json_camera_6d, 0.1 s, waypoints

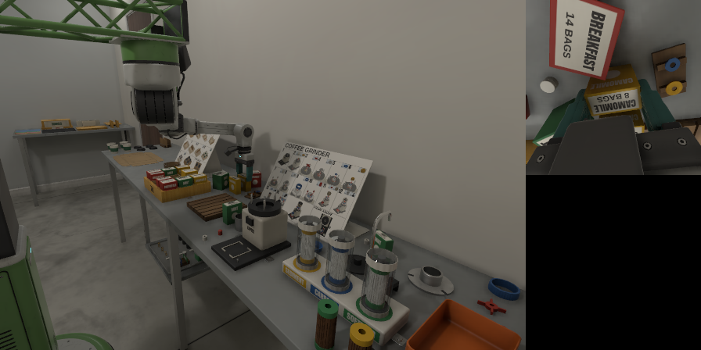R -90 10 1364, -1 96 29, 66 23 -71, 65. Base. Camera 483, 1 -95 -30
{"arm": {"position": [-0.090, 0.010, 1.364], "rotation": [0.748, -0.186, 0.637, 0.663, 0.228, -0.713], "gripper": 0.065}, "base": [0.000, 0.000, 0.000]}

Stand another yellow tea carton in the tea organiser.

{"arm": {"position": [-0.091, 0.009, 1.364], "rotation": [0.747, -0.190, 0.637, 0.665, 0.227, -0.712], "gripper": 0.063}, "base": [0.000, 0.000, 0.000]}
